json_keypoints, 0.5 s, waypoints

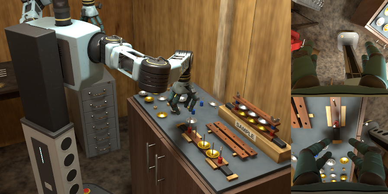R 257 -428 130, -1 -1 -100, -86 50 0, 40, tips 19 -28 131, 19 28 131, -19 28 131, -19 -28 131. L 362 172 333, 0 0 -100, 0 -100 0, 112, tips 19 66 131, 19 -66 131, -19 -66 131, -19 66 131. Base. Camera -776 -1010 831, 70 53 -48, 59 -81 -2
{"right": {"points": [257.9, -426.9, 249.6, 283.2, -443.4, 129.7, 231.1, -413.1, 129.6], "thumb": [18.8, -28.0, 131.1], "index": [18.6, 28.4, 131.1], "middle": [-18.6, 28.0, 130.7], "ring": [-18.6, -27.9, 131.0]}, "left": {"points": [362.4, 171.6, 452.6, 362.2, 106.1, 332.5, 362.2, 237.8, 332.8], "thumb": [18.6, 66.1, 131.0], "index": [18.6, -66.1, 131.0], "middle": [-18.6, -66.1, 131.0], "ring": [-18.6, 66.1, 131.0]}, "base": [0.0, 0.0, 0.000]}

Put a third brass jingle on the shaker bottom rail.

{"right": {"points": [326.3, -281.4, 240.9, 352.1, -296.8, 120.8, 299.9, -266.4, 120.9], "thumb": [18.7, -28.0, 131.3], "index": [18.6, 27.8, 131.4], "middle": [-18.6, 27.9, 130.7], "ring": [-18.6, -27.7, 131.0]}, "left": {"points": [362.2, 172.0, 452.2, 362.1, 106.2, 332.2, 362.1, 237.9, 332.3]}, "base": [-0.2, 0.1, 0.000]}
